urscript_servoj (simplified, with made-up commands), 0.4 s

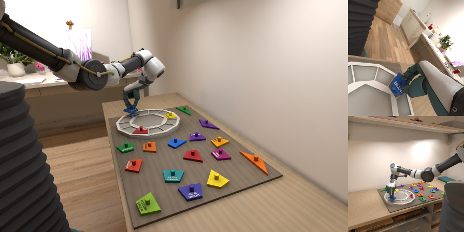R joints 45 12 55 55 -104 -95, 545 -211 77, 3 14 -99, -13 98 14, 4, tips 14 36 125, 24 58 126, 6 54 125, -10 40 64, -22 39 57. Torso joints 357. Base. Camera -221 -748 407, 85 35 -39, 37 -93 -3
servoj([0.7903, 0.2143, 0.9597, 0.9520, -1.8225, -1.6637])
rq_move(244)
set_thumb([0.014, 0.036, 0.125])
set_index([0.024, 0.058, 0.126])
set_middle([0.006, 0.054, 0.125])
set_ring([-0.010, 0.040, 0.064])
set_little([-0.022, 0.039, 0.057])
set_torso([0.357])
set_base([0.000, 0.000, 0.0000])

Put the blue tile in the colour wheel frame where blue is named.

servoj([0.8103, 0.2034, 0.8779, 0.9272, -1.7903, -1.7213])
rq_move(255)
set_thumb([0.015, 0.040, 0.123])
set_index([0.023, 0.053, 0.124])
set_little([-0.021, 0.039, 0.057])
set_base([0.000, 0.000, 0.0004])
